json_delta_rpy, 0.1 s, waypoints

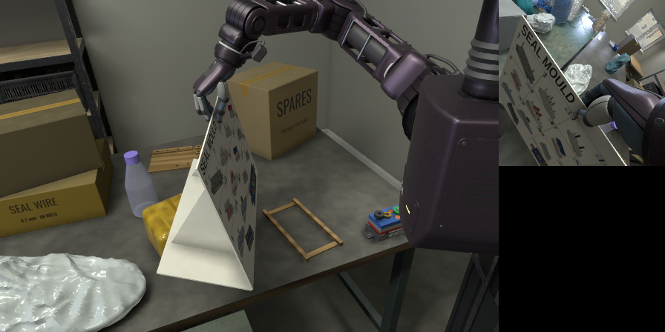R 476 -153 449, -7 -4 -100, 86 50 -8, 0, tips 14 37 103, 18 47 106, 5 44 104, -11 39 101, -24 42 92. Base. Camera 245 489 741, 22 -83 -52, -97 -21 -7

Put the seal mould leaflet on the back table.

{"arm": {"position": {"x": -1.2, "y": 0.4, "z": 1.3}, "rotation": {"roll": 0.3, "pitch": 0.1, "yaw": 0.5}, "grip": 0.01, "thumb": {"thumb_x": 1.4, "thumb_y": 36.1, "thumb_z": -27.0}, "index": {"index_x": -1.9, "index_y": -28.6, "index_z": -17.0}, "middle": {"middle_x": -1.1, "middle_y": -12.8, "middle_z": -8.0}, "ring": {"ring_x": 2.0, "ring_y": -3.7, "ring_z": -2.0}, "little": {"little_x": 0.1, "little_y": 0.0, "little_z": 0.0}}, "base": {"forward": 38.4, "left": -28.3, "turn_left": -14.0}}
